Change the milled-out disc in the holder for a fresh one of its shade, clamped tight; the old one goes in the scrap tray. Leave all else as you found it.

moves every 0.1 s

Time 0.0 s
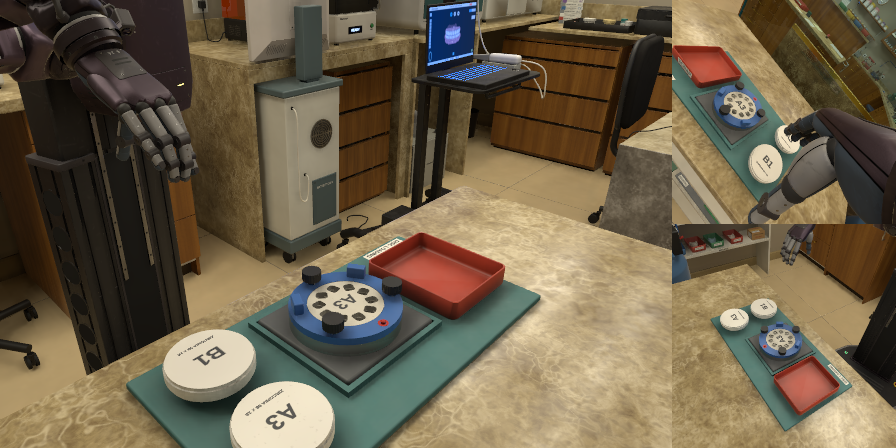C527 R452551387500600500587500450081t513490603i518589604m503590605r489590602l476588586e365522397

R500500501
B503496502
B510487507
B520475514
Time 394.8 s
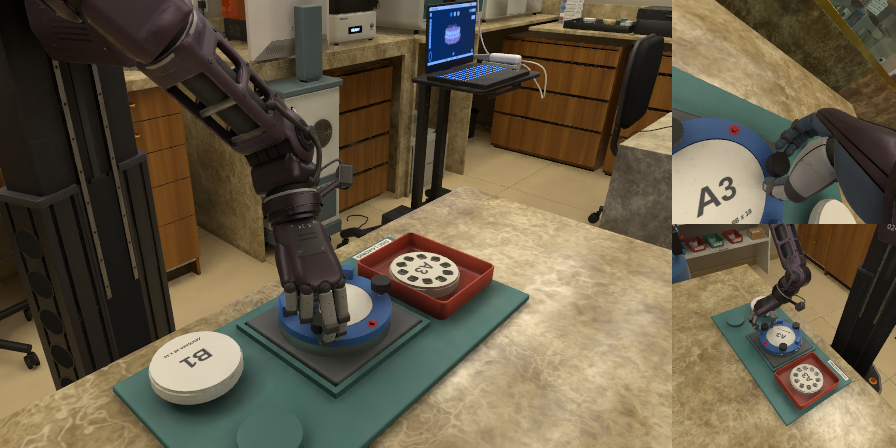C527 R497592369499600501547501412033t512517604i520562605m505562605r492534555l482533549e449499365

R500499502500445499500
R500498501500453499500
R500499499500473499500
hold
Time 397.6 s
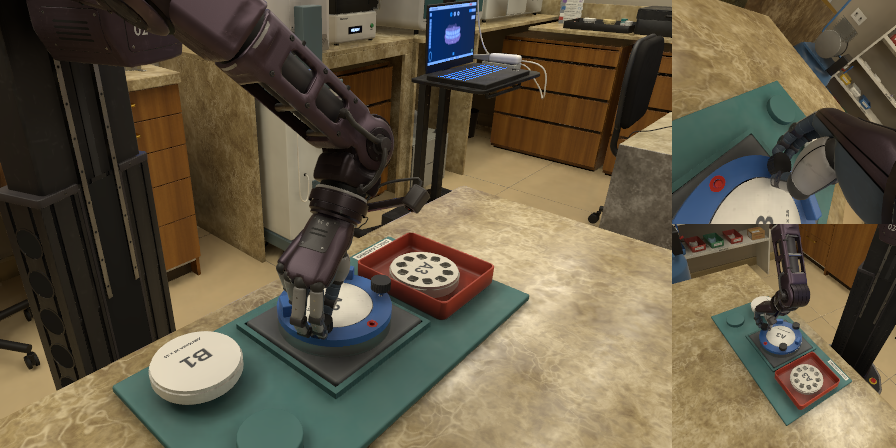C527 R497592369500600501444501417015t506525603i520551604m505554605r491536547l482535543e461503375

Rt515539478i497483492m499482491
Rt516539477i497483492
R499499501t517539477
R500499501499502500500
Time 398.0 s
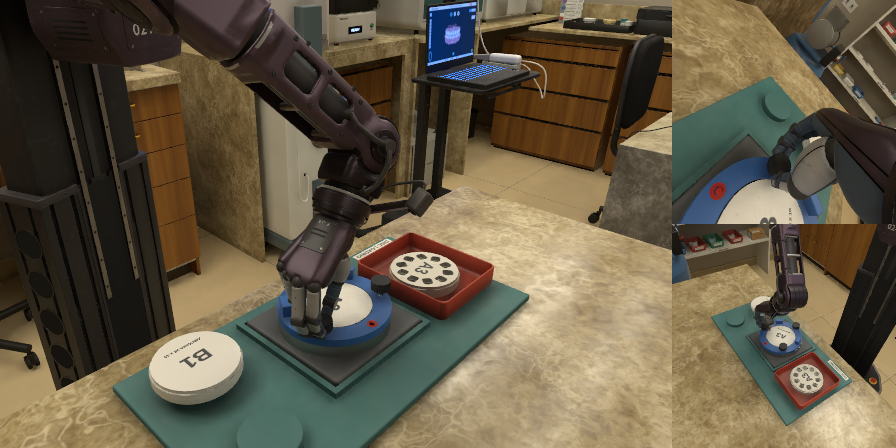C527 R497592369500600501441501419015t506524603i519551604m509554605r492536547l482535543e462503376

R499499501499518500500e506502507
R499499501500536500500t518540477m495481490e513503515
R501499500500533500500e511503514
hold
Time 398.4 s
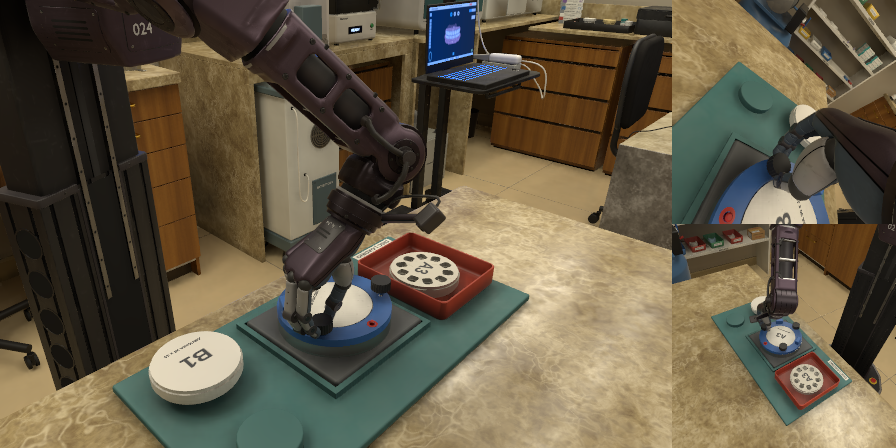C527 R497592369500600501416500446015t504525603i519551604m510553604r492536547l482535543e465505380

Rt522539477m494480490
hold
R501499501500501500500
hold
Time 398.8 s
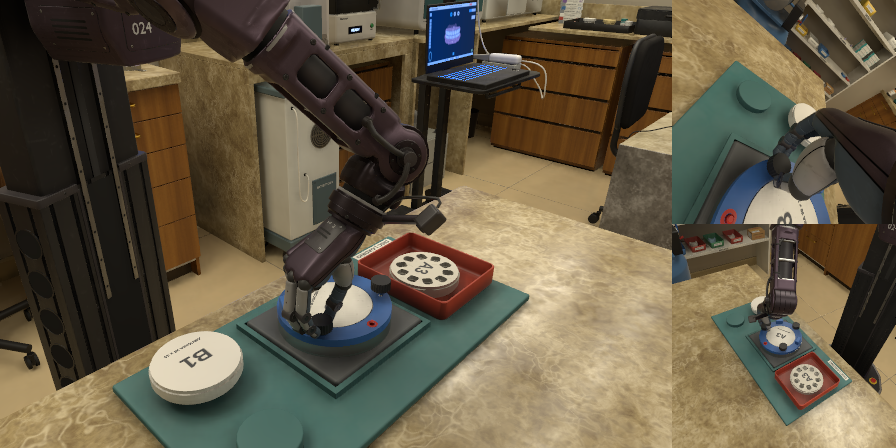C527 R497592369500600500415500447015t504525603i519551604m509553604r492536547l482535543e466505381

hold
Rt515526490i499490496m496486493
Rt503505499i500498499m499498499
Rt500498500i500502500m500502500
Rt501496500i499504500m501503500
Rt503491500i500508500m501507500r500499501l500500501
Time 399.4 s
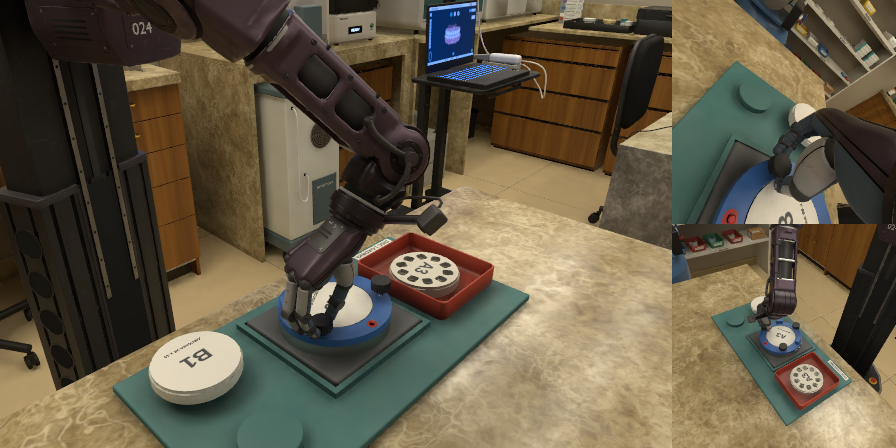C527 R497592369500600501415500447020t503523603i519554604m509556605r492536547l482535543e466505381

Rt507491501i500511501m499508500r500499504l501498502
Rt507495501i500506501m497504500r500499503l500499504
Rt506499501i500502501r500498503l500499503
R499499501500492500500m498498500r500499504
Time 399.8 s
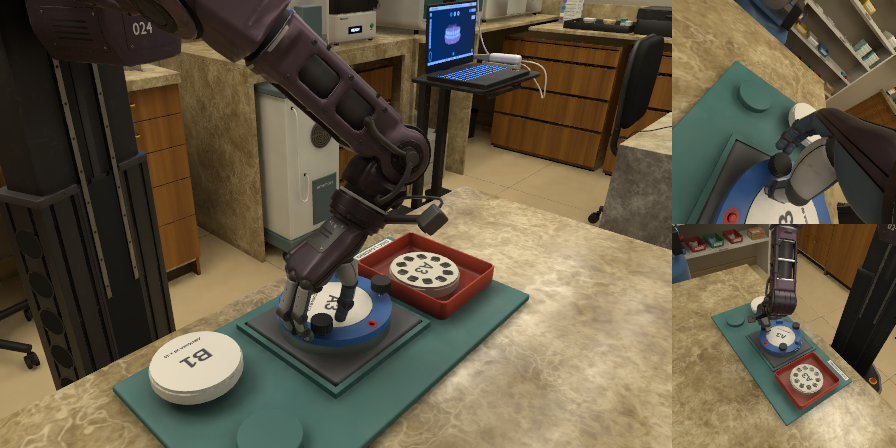C527 R497592369500600501415500447035t510515604i519562605m507563605r492534551l482533546e466505381

R499499501500470500500t502502500r500499504l500500503e497484496
R499499501500452500500r500501503
R499499502500444500500t501501500m499500500r500500502e484485482
R499500502500443500500e472498471
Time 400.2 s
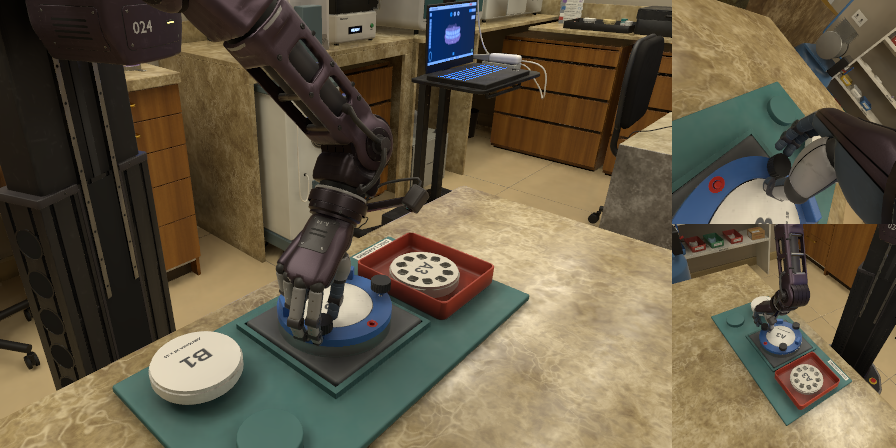C527 R497592369499600501458500409032t512517604i519561605m506562605r492534555l482533549e463499377

R500499501500442499500l501500501
R500499501500444499500
R500499502500444500500
R500499502500452500500
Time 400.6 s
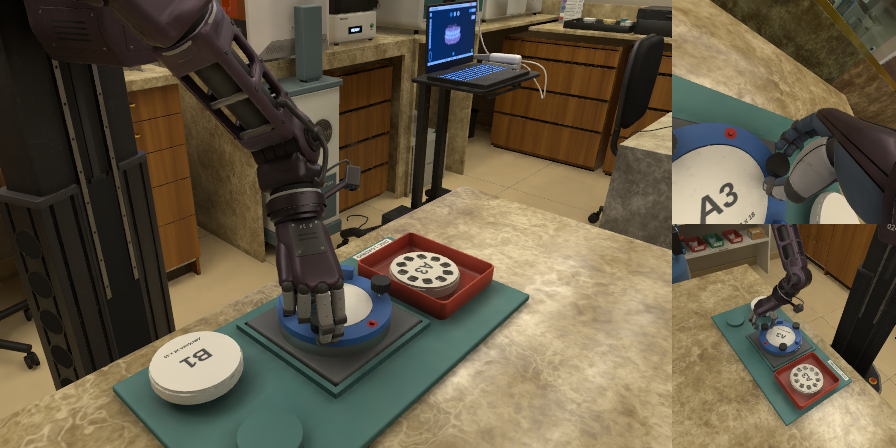C527 R497592369499600501539501408032t512517604i519561605m505562605r492534555l482533550e451496367

R500499501500473499500
R500499500
hold
R501499501500500500500
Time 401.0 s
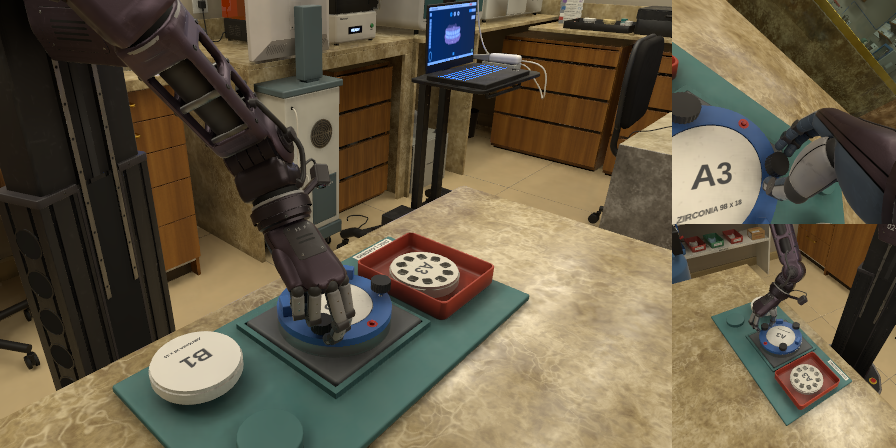C527 R497592369499600501560501420032t512517604i519561605m505562605r492534555l482533550e447495364

hold
hold
hold
hold
Rt500509500i501490500m500491500e497504498
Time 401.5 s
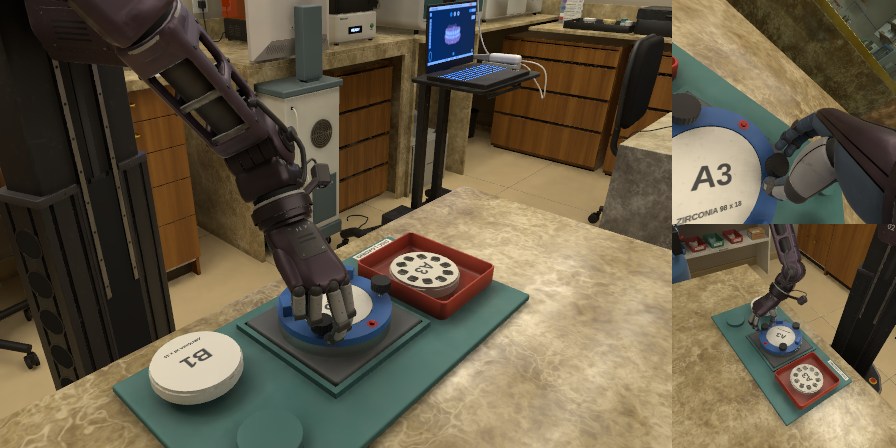C527 R497592369499600501560501420032t512517604i519561605m505562605r492534555l482533550e447495364

R499500501t500511500i501488500m500489500
Rt500511500i500494499m500490500e494505496
Rt500497500i500497500
Rt502516495i498490497m500493497r500500499
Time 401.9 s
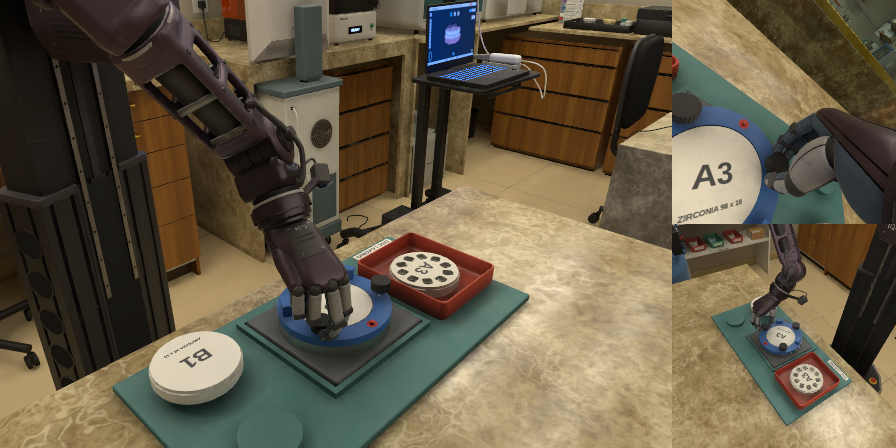C527 R497592369499600501560501420020t513521605i520554606m505553606r492534555l482533550e445497363

Rt504536482i496479492m499484491r500500498l500500498
Rt508550465i495473485m499477485r500500497
Rt508549465i496472485
Ri498472484m500478486r500500498l500500498
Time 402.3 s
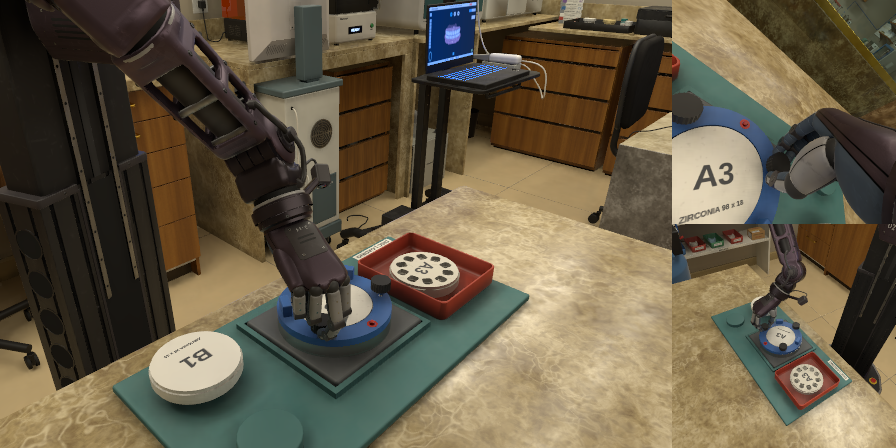C527 R497592369499600501560501420015t512524604i520552605m504551604r492534553l482533548e445497363

Rt508547467i496473485r500500498
R500499500499509500500t507545471i495474487m500480488r500500498l501500498
R500499500499530500500t505541476i496477489m500482490r500500498l501501498
R500499499500548500500t505537481i496480491m500485492r500500498e523510515
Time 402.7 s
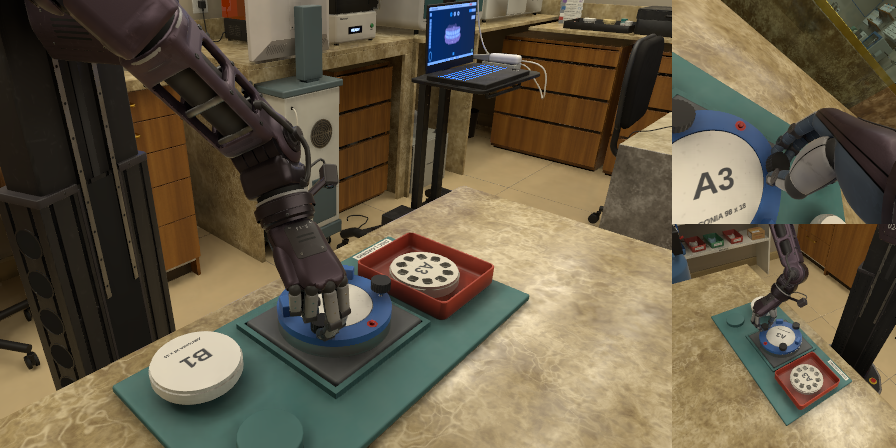C527 R497592369500600501545501411015t510524604i521551605m505552605r492533551l483534546e448499364

R500499499500556500500t506532485i496484493m500486493r500500498l500500498
R499499500500548500500t510527489i495489495m499488494r500501498l500500498
R499499501500528500500t514522492i495494497m498489495
Rt519520494l500501499
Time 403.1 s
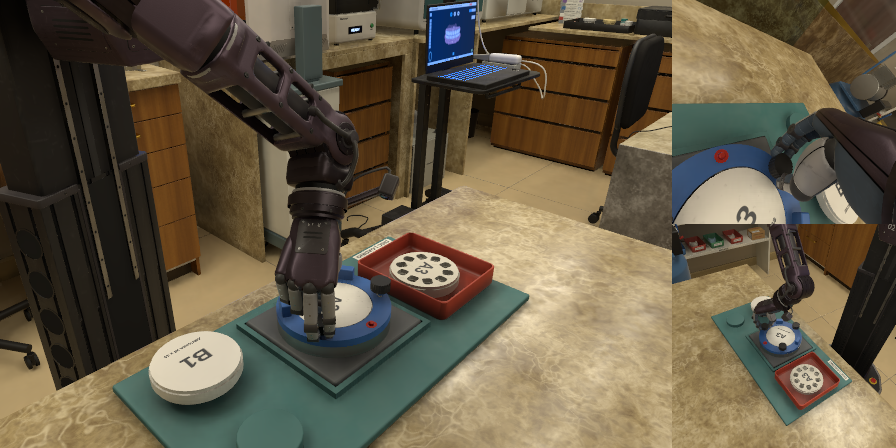C527 R497592369500600501484501401013t501526602i520549605m505553605r492534548l482534543e455504370

Rt520523491i497490496m499487494r499501499
Rt520530486i496485493m499484492
Rt520534483i496482492m500484492
Rt521536480i496481491m500483491r500501499
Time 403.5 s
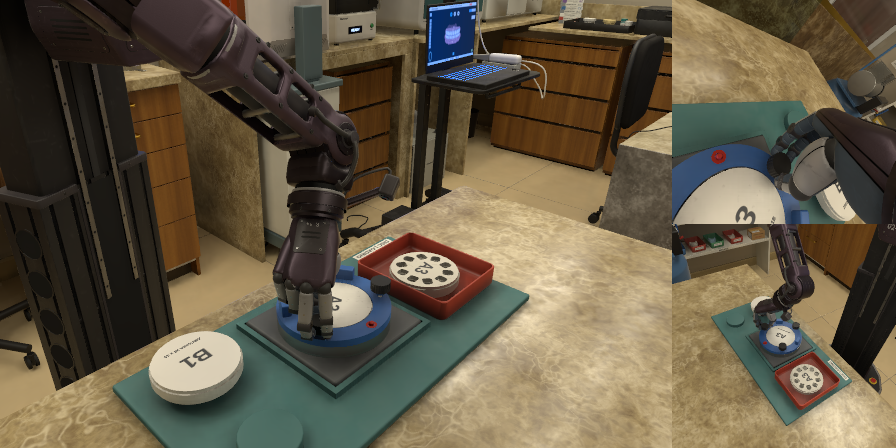C527 R496592369500600501484501401012t503526603i523549605m504552604r491535548l482535543e455504370

R501498501500509500500i494481491e505499504
R503498500500530500500t519533482m499485492e516499514
R502499501500539500500t520532483i495480491m501488494
R504498501500526500500m500492496r500501500
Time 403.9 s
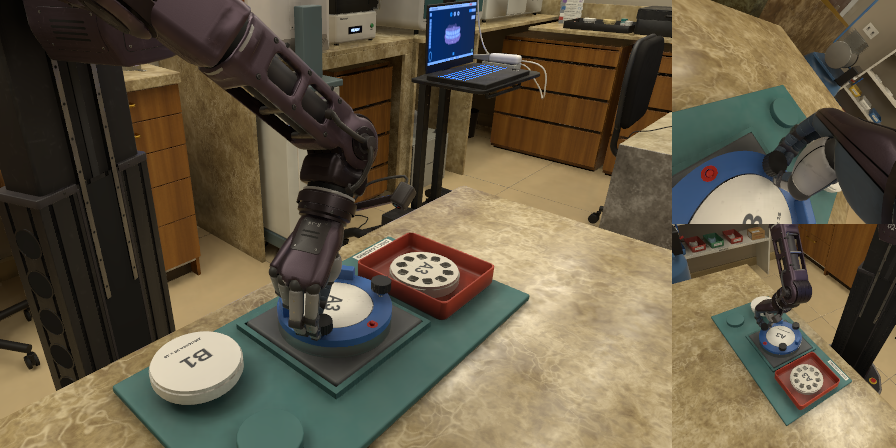C527 R495592369500600501453501412010t506527602i519552605m506547603r491536547l482535543e459505373

R505498500t509527487i497482492m498491495e504500504
R504498499500502500500t506523490i491486495m500500501e502497502
Rt505516494i492487496m500504503e501497501
Rt507517494i498483495m500500502
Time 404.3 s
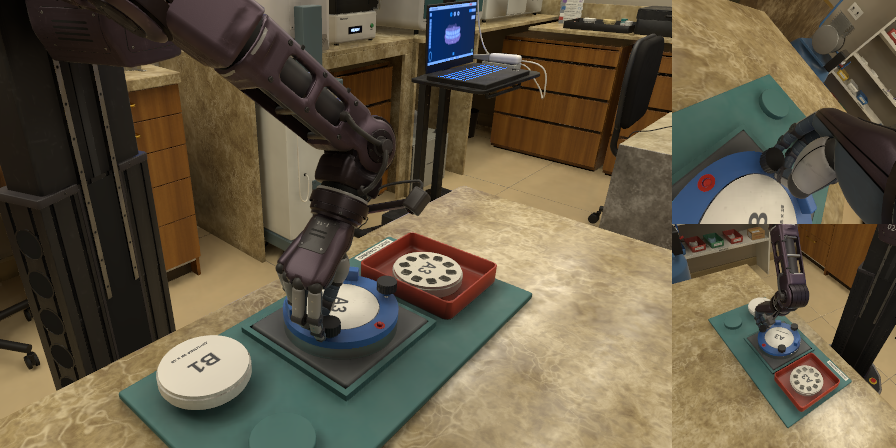C527 R497592369500600501446501416004t507531602i520553606m504541600r492536547l482535543e460505375

Rt508517495l499500500
Rt507511497i498488497m500503502r500499501l500500501
Rt506497501i499501499m501513504r500498503l501499503
Rt506485502i498511499m501522504r500497505l500499504
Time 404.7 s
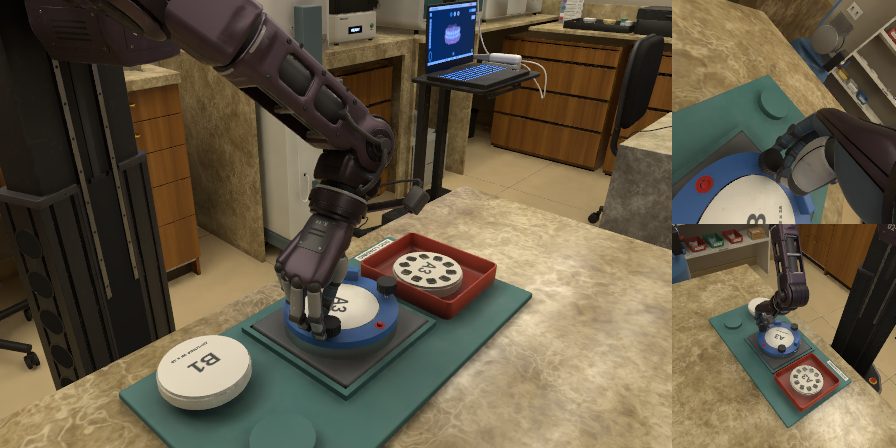C527 R496592369500600501445501416006t507530603i521553607m504546603r492535548l482535544e460504375

Rt506483502i499513499m501520502r500499506l501498505
Rt507483501i499512499l500499504
Rt503492500i500505500
Rt500498500m500501500r500500502
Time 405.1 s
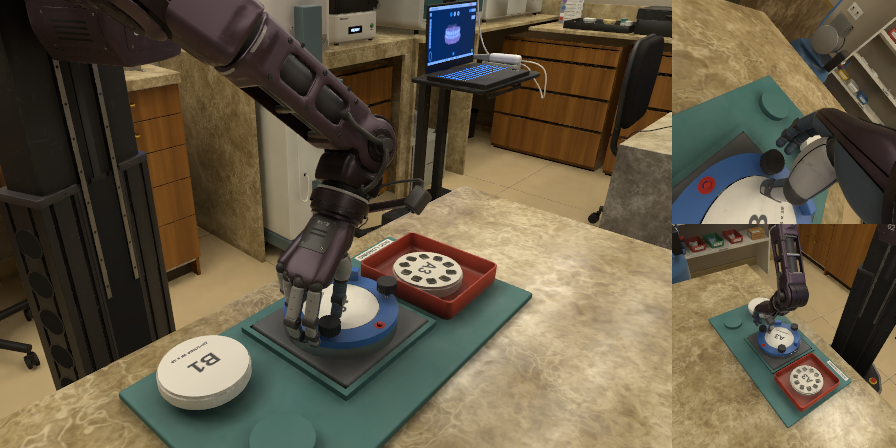C527 R497592369500600501445501416041t514512604i520566605m505565605r492534554l482533549e460504375

Rl500500501
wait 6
R499499501
hold
hold
R499495501499495500500e499492499
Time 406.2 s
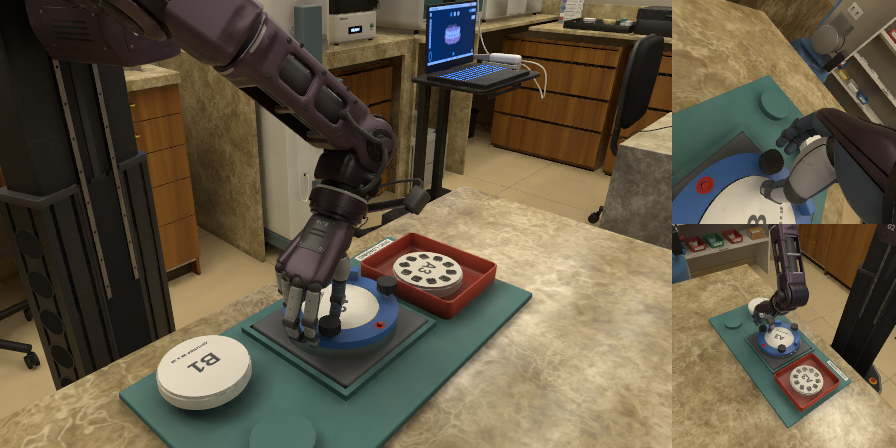C527 R497592369500600501446501416040t513513605i520565606m505565605r492534555l482533550e460504375

R499490501499489500500e499486498
R500484502500482500500
R501481503500476500500
R504483506500470500500
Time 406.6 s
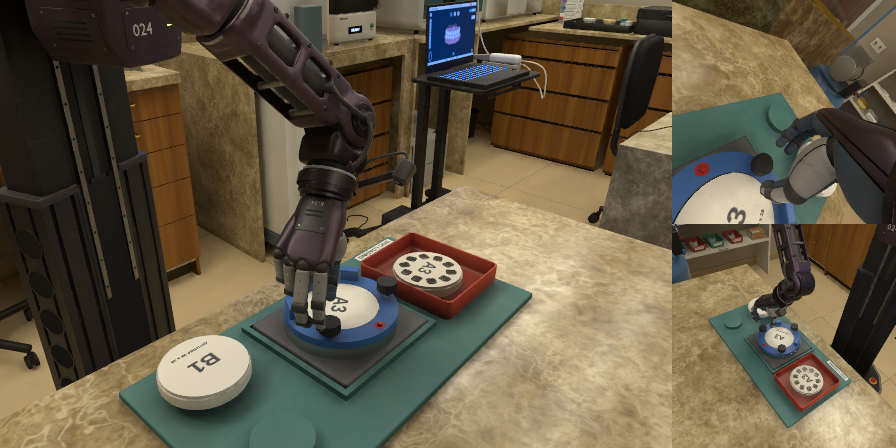C527 R497586369500600501473501404040t513513605i520565606m505565605r492534555l482533550e458497373

R509488510500466500500
R513494513500465500500
R514497515500464500500e494498495
R515498515500465500500e490505491
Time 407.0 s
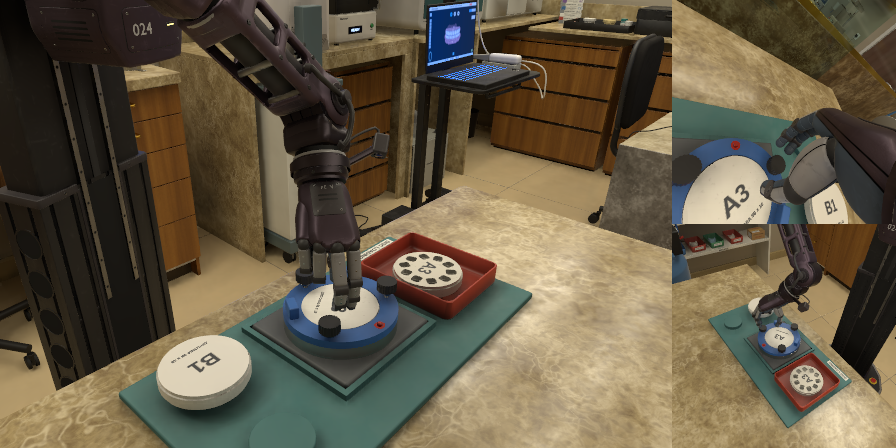C527 R502583374499600501523501403040t513513605i520565606m505565605r492534555l482533550e456493371

R515498515500465500500e485511487
R513500514500465499500e480516484
R512500513500465499500e477517483
R511500512500465500500
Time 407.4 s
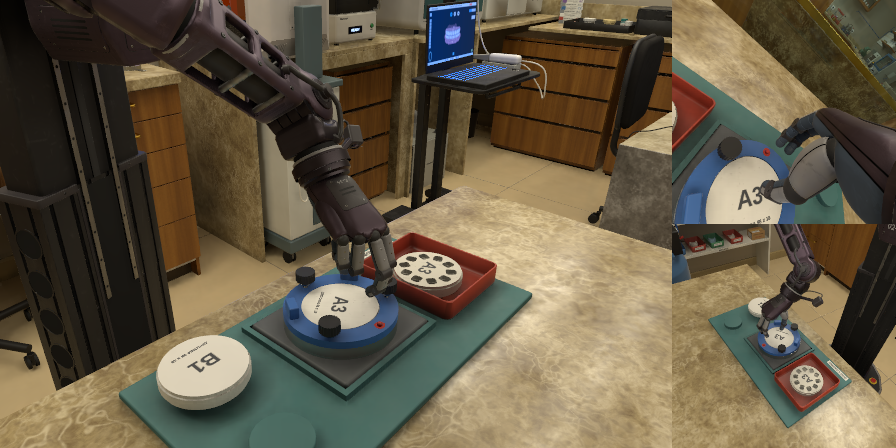C527 R508583380499600500568501427040t513513605i520565606m505565605r492534555l482533550e449499365

R510501511500465500500
R511501511500465499500
R510501511501465500500
R509501510501467500500
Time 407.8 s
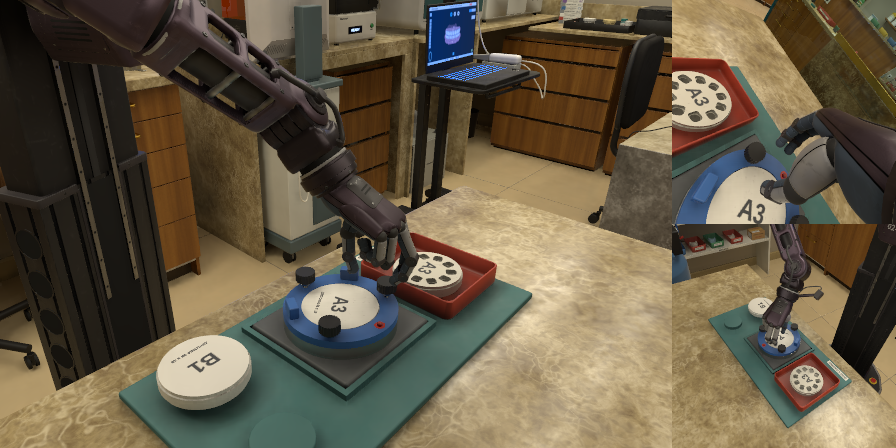C527 R513584384499600500595501470040t513513605i520565606m505565605r492534555l482533550e445499363

R508501509500470500500
R508500508500475499500
R507500507500479500500
R504500506500484500500
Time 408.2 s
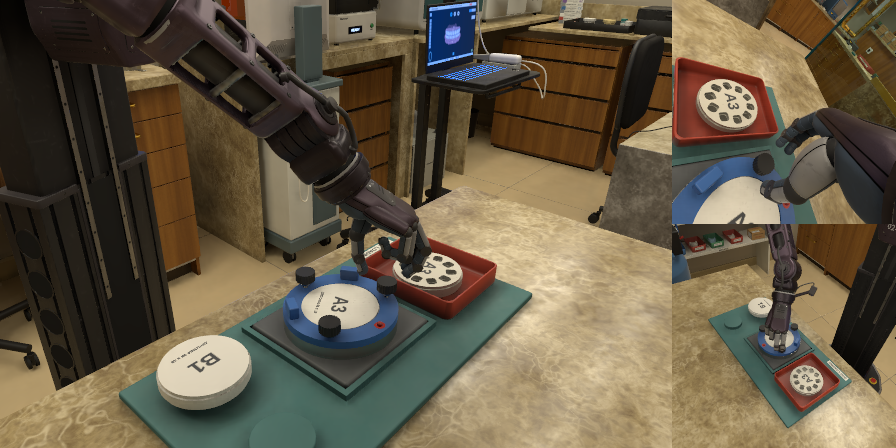C527 R516585387499600499600501504040t513513605i520565606m505565605r492534555l482533550e447496364

R503499504500489500500
R501500503500494500500e486521490
hold
hold
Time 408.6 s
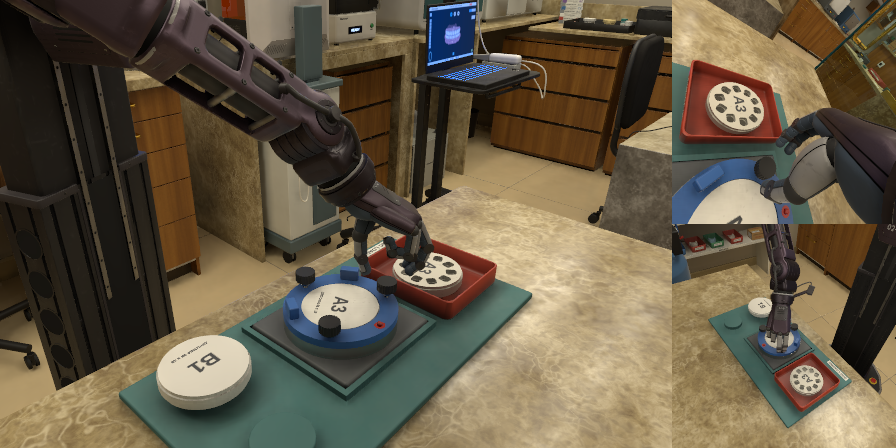C527 R516585387499600500599501512040t513513605i520565606m505565605r492534555l482533550e444500362

R500498501
hold
hold
hold
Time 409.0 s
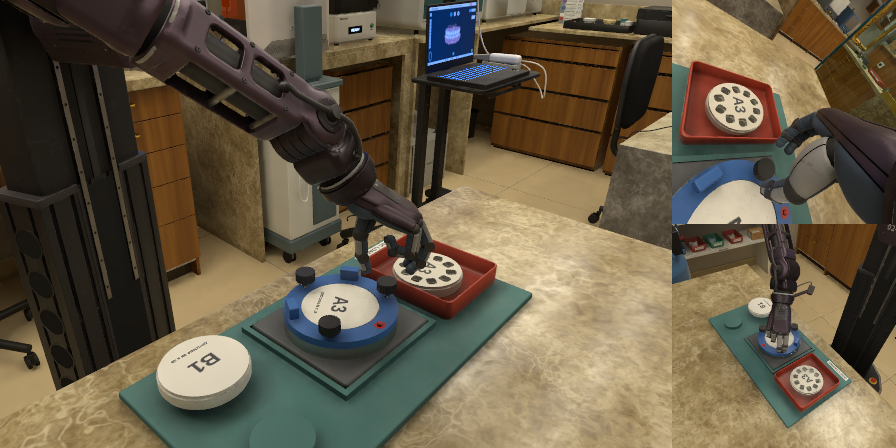C527 R516584387499600500599501512040t513513605i520565606m505565605r492534555l482533550e445500362

R499507501
R499514501e495520498
R499517501
R499514501
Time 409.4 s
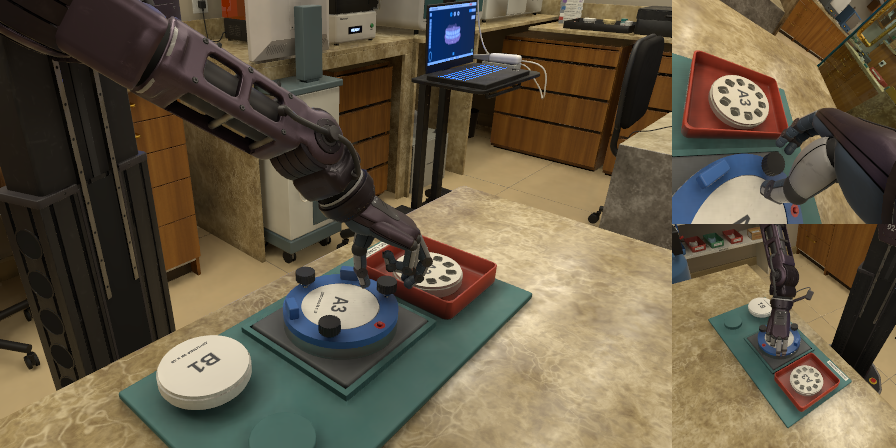C527 R516590387499600500599501512040t513513605i520565606m505565605r492534555l482533550e444506362

R500508502
hold
hold
hold
Rt500506500i500493500m500494500
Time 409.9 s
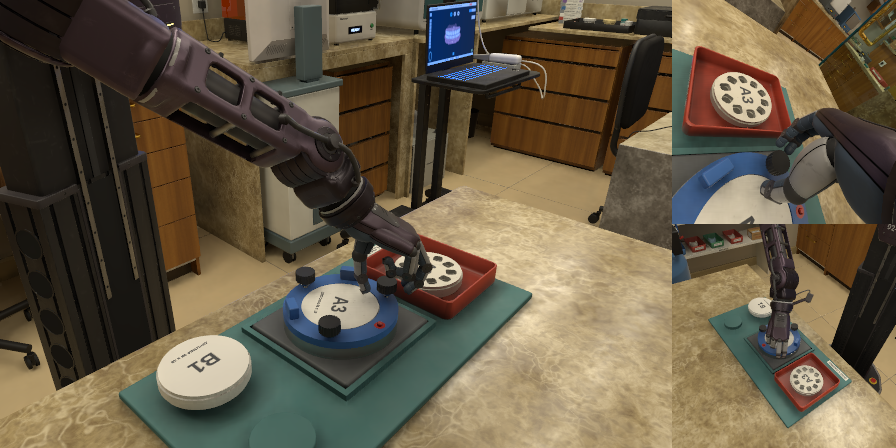C527 R516591387499600500599501512039t513513605i520565606m505565605r492534555l482533550e444508362

Rt500512500i500487500m500488500
Rt500512500
R500499501t501514497i499493498m500494498r500500499l501500499
Rt503529488i497485494m499487494r500500498l501500498
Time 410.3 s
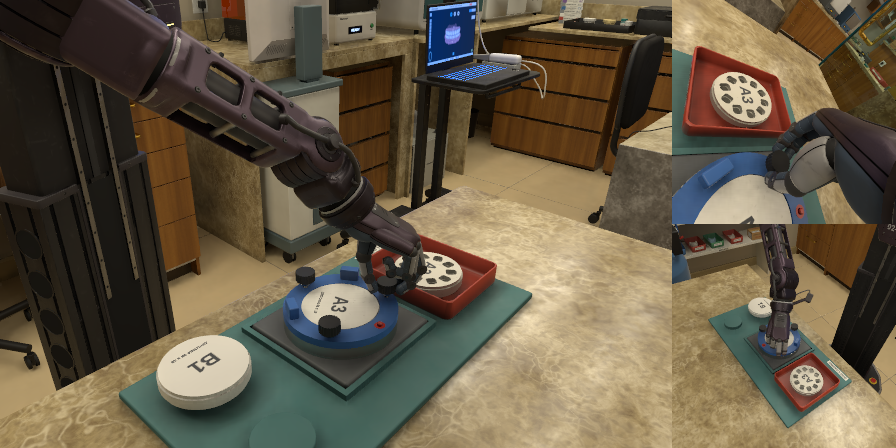C527 R516591387499600500599501512019t513523604i520555605m505555605r492534555l482533550e444508362

Rt506541475i496477489m499481489
Rt506540476m499481490r500500498l501500498
Rt506542474i495475489m499480490r500500498l500500498
R500499503500503500500t506540475i491478490r500500498
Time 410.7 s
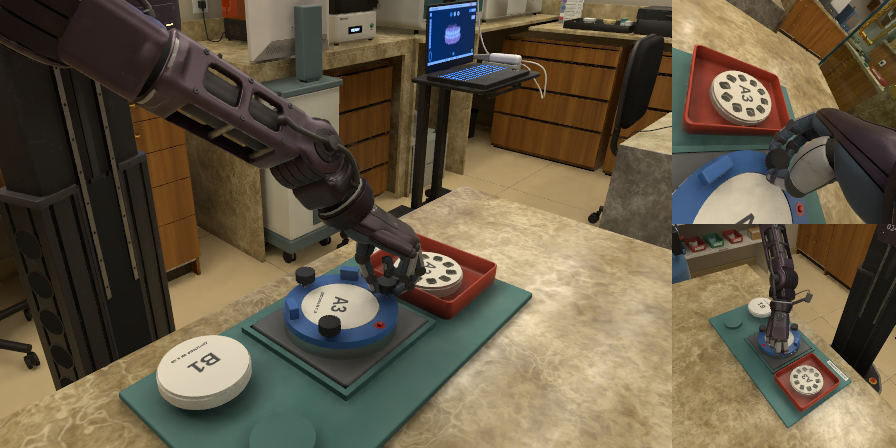C527 R516592387499600500599501511014t512526604i524553605m505553604r492534552l482533547e444508362

R500499503500519500500t505535481i492481493m498484493r500500498l500500498
R501499501500537500500t506528487i495485495m501488495r500500498e495522501
R501499500500547499500t506521492i495489496m502491497r500500498l500501498
R501499500499549499500t505514495i495491497m502495498r500500498
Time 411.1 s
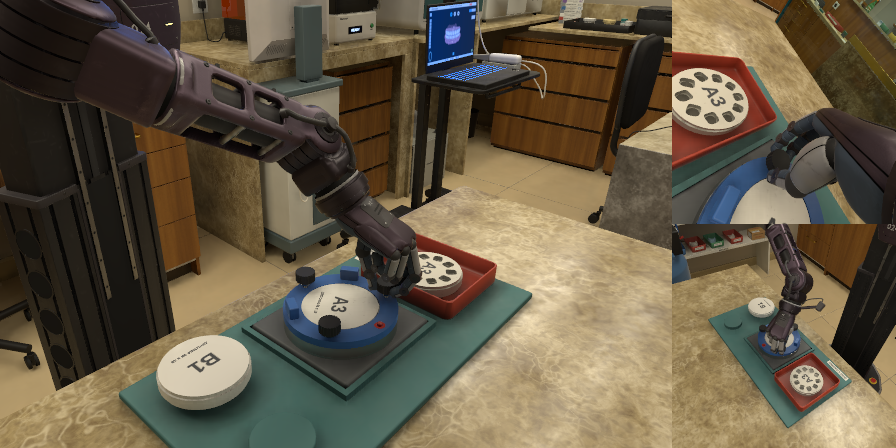C527 R516592387499600500592501460016t512525604i522554605m505552604r492534550l482534545e443515363

R501499501500549500500t504511497i496493498m501497499r500500498l500501498e520514516
R501499501500549500500t502508498i497494498m501499500r500501498e529505521
R501499501500550500500t502508498m501500500e536493525
R501499502499549500500t503513496i498492497m500498499l500501499e542481531
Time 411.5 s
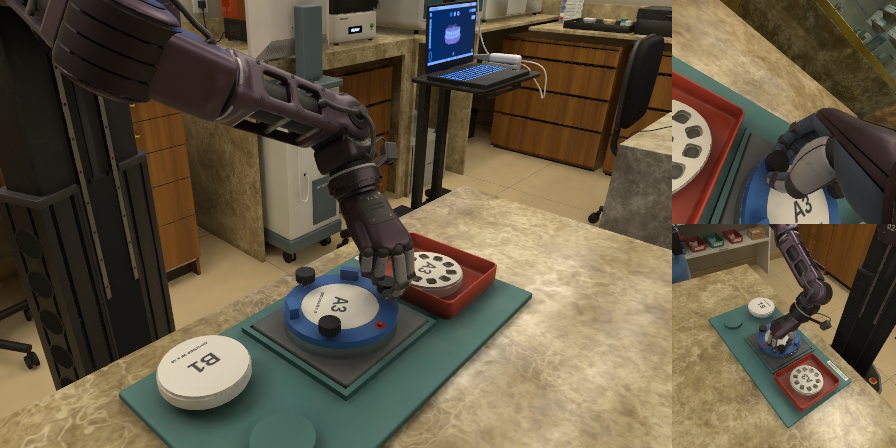C527 R516592387499600502544502410018t512523604i520554605m505553605r492535548l482534543e454518371

R501499502499549500500t504519494i498490497m500495498r499501499e545471537
R501498501499549500500t506527489i497485495m500491496e542473541
R501498500499549501500t507533485i497482493m500488494r500501499e534480542
R501498500499547501500t507533484i497481493m499487494
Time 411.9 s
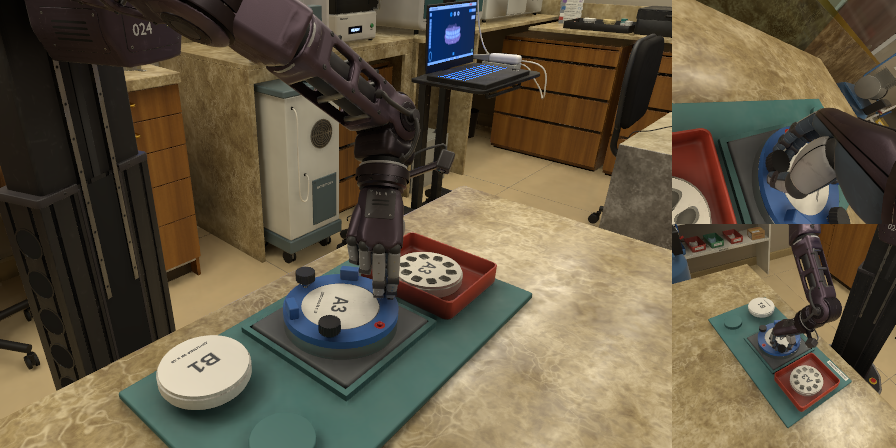C527 R516592388499600501477501403016t511524604i520554605m505552604r492535547l482535543e470508387

R502497500499530500500i498482493m499488495r500501500
R501498500499512499500t507530486i498483493m500489495
R501498499t508526489i498485495m501490496
Rt508523492i497487496m500492497
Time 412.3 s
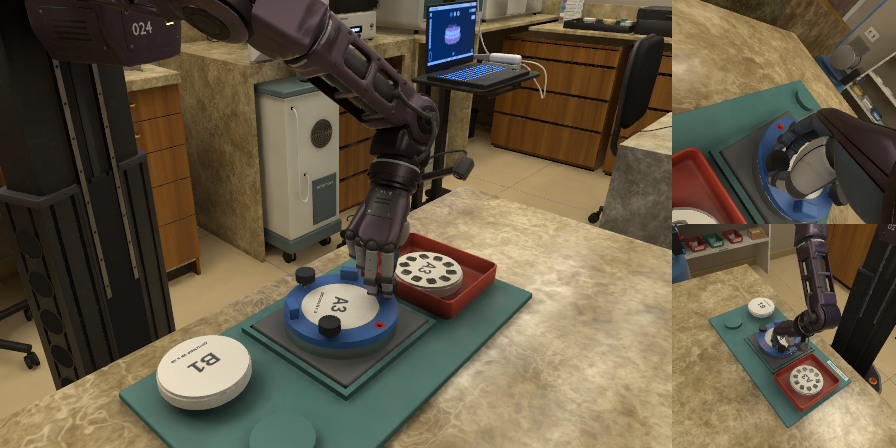C527 R516592388500600501459501409016t511525604i521554605m506552604r491536547l482535543e474508393

R502498499500500500500t507519494i497489497m499494498
Rt507515495i497491497m500496498
R501498499t506512497i498492498m500498499
Rt506510497i499493498m501499499
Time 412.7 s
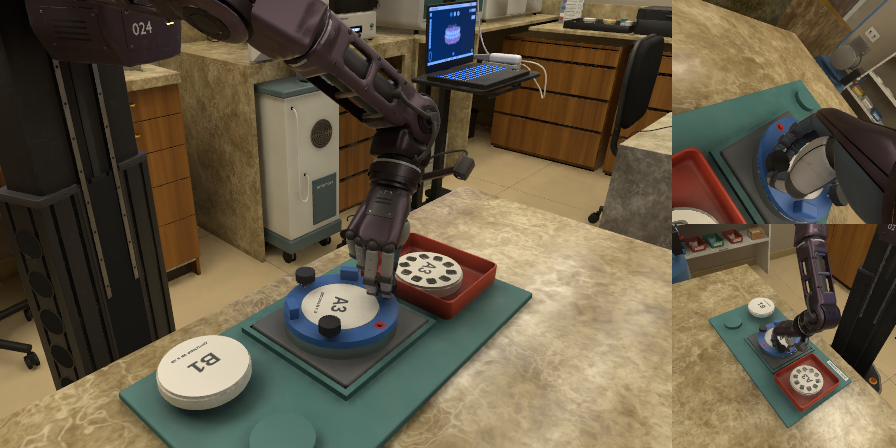C527 R516592388500600501459501409018t512523604i520554606m505553605r491536547l482535543e474508393

Rt506513496i499492497m500498499
Rt503507499i499496499m500499500
Rt500501500i499500500m500499500
Rt500498500i500502500m500502500
Rt500496500i500504500m500504500
Rt501494500i500507500m500508500r500500501l500500501
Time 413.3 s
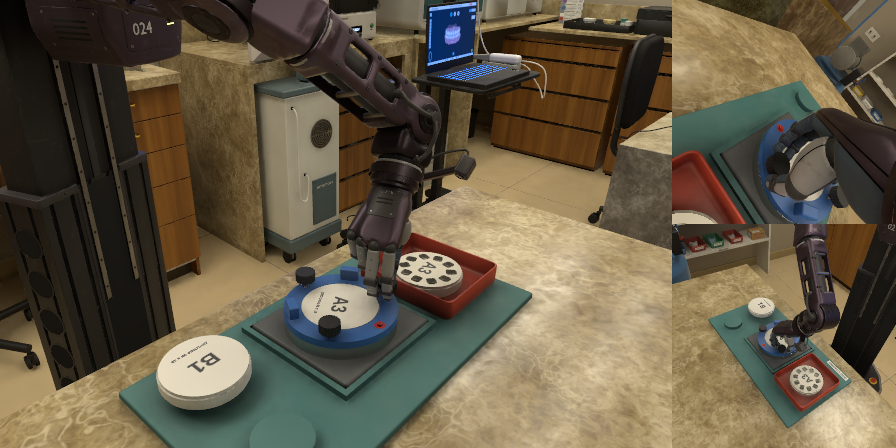C527 R516591387500600501459501409025t511520605i519557606m505556605r491536547l482535543e474508393

Rt502495500m500507500r500500503l501498503
Rt501497500i500503500r500499504l500499503
Rt501500500r500498505l500498505
R499499501500489500500r500499502l500499504e500491498
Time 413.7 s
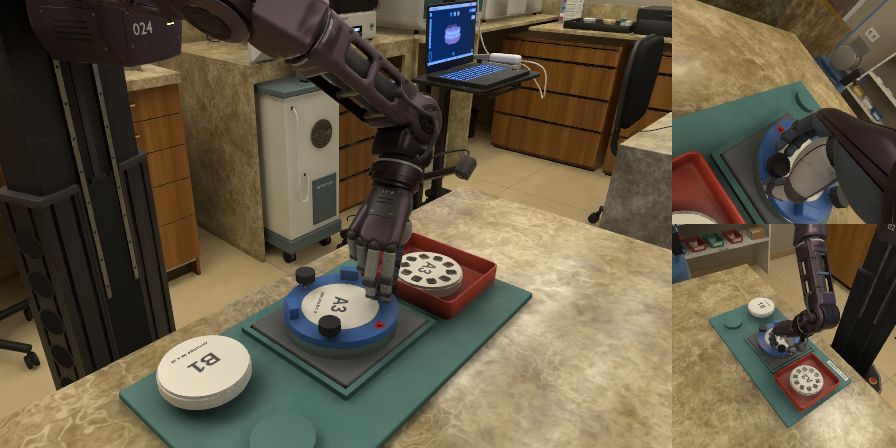C527 R516591387500600501461501408033t512516605i519562606m505562605r492534552l482533547e474508393

R499500501500471500500r500500502
R499500501500457500500r500500502
R499499501500452500500l501500501e486488476
R499499501500452500500
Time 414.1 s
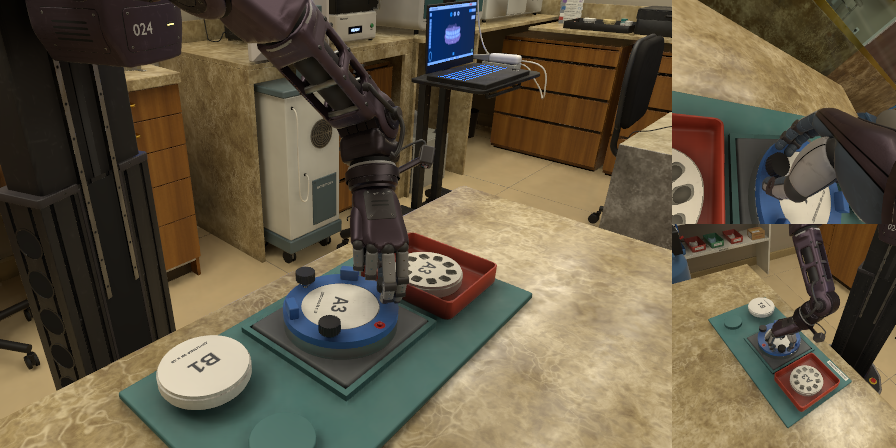C527 R516591387499600501521501402033t513517605i519562606m505562605r492534554l482533549e470501386

R499500502500452500500r500500501
R500500502500452500500
R500499502500452500500
R500498501500452500500r500499501
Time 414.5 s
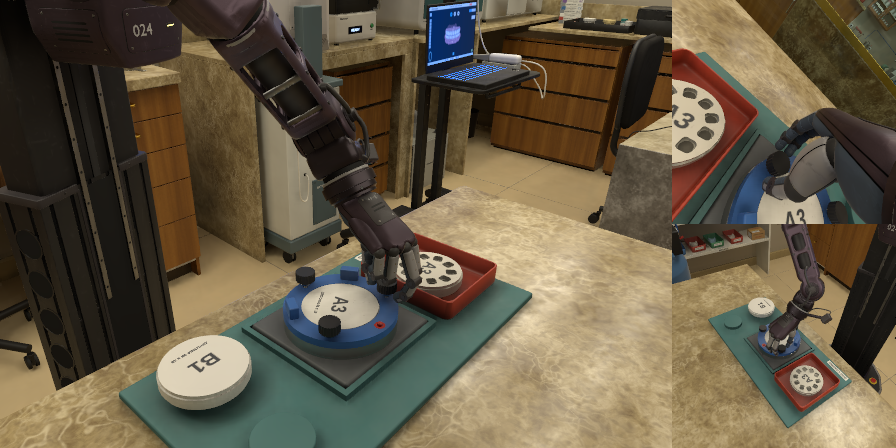C527 R516591387498600500579501439033t513517605i519562606m505562605r492534555l482533550e462497377

R500498500500452500500
R499500500500452500500
R499500500501452500500e469516474
R500499500501462499500
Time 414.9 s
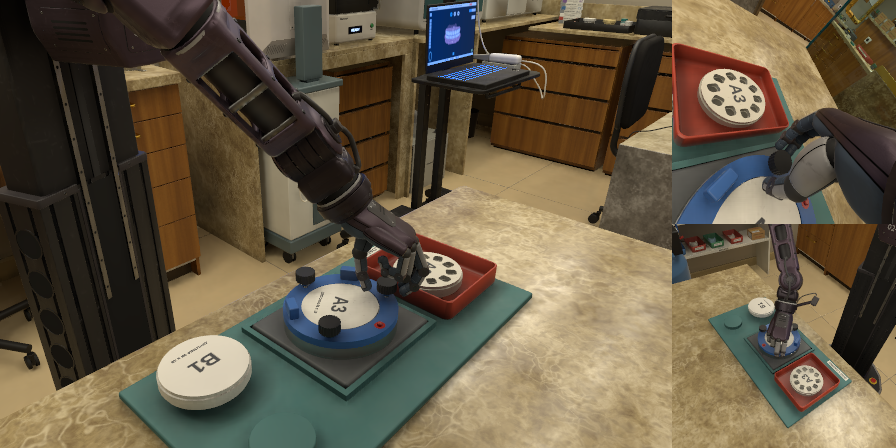C527 R516592387498600500600502502033t513517605i519562606m505562605r492533556l482533550e453498368

R501498498501481498500
hold
hold
hold
